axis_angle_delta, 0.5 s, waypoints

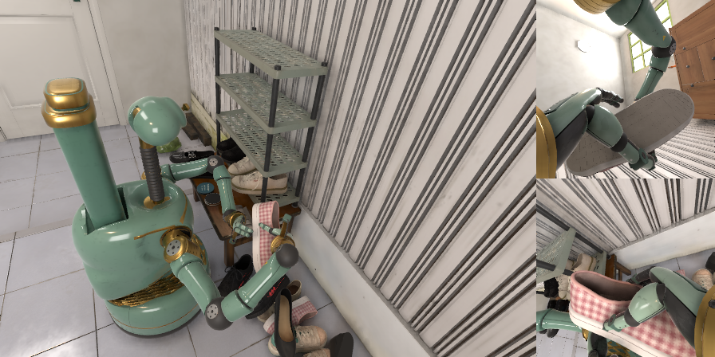R 333 -246 499, -16 95 -29, 79 -5 -61, 58, tips 13 2 106, 18 73 108, 4 74 105. L 294 -234 468, 47 -88 11, 63 24 -73, 81, tips 13 16 100, 17 -95 101, 3 -94 103. Camera -5 -727 1150, 42 66 -62, 88 -47 9

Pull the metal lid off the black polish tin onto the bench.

right position: 3.3 -2.9 -1.0; rotation: -0.92 0.19 -0.35 4.1; gripper: 4.3; thumb: 0.4 4.4 -0.9; index: -0.1 -1.9 -0.1; middle: 0.0 -1.5 -0.3
left position: 1.1 2.5 -0.2; rotation: -0.03 0.99 0.15 19.1; thumb: 0.0 0.0 0.0; index: 0.0 0.0 0.0; middle: 0.0 0.0 0.1
